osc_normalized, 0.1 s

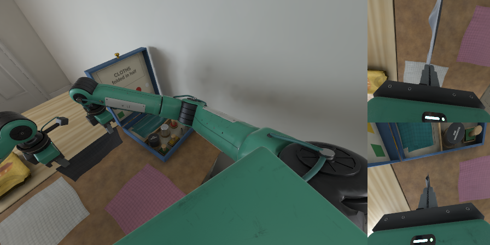R 625 37 963, 0 0 -100, -93 -37 0, 2. L 553 215 963, 0 -1 -100, -93 -36 0, 2. Base. Head -31 49. Camera 123 -39 1458, 56 -35 -75, -52 -85 0

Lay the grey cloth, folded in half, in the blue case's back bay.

[0.009, -0.020, -0.001, 0.000, 0.000, 0.000, 1.00, 0.009, -0.021, 0.000, 0.000, 0.000, 0.000, 1.00, 0.000, 0.000, 0.000, 0.000, 0.000]
